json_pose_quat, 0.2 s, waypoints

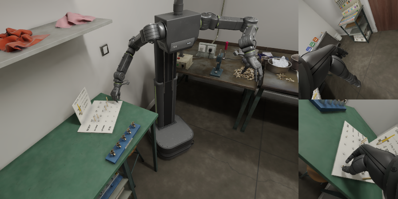R -14 -504 36, 0 0 -100, 64 -77 0, 5, tips 12 27 105, 13 52 105, 5 37 62, -8 34 55, -18 33 50. L 523 221 316, 0 0 -100, -100 0 0, 81, tips 13 10 103, 18 -89 104, 3 -90 105, -11 -90 102, -24 -88 86. Base. Camera 1047 -675 880, -71 30 -64, 44 90 -6
{"right": {"position": [-0.014, -0.504, 0.036], "rotation": [0.000, -0.941, -0.339, 0.000], "gripper": 0.005, "thumb": [0.012, 0.027, 0.105], "index": [0.013, 0.052, 0.105], "middle": [0.005, 0.037, 0.062], "ring": [-0.008, 0.034, 0.055], "little": [-0.018, 0.033, 0.050]}, "left": {"position": [0.523, 0.221, 0.316], "rotation": [0.001, 0.707, -0.707, 0.000], "gripper": 0.081, "thumb": [0.013, 0.010, 0.103], "index": [0.018, -0.089, 0.104], "middle": [0.003, -0.090, 0.105], "ring": [-0.011, -0.090, 0.102], "little": [-0.024, -0.088, 0.086]}, "base": [0.000, 0.000, 0.000]}

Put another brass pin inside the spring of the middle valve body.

{"right": {"position": [-0.014, -0.505, 0.022]}}
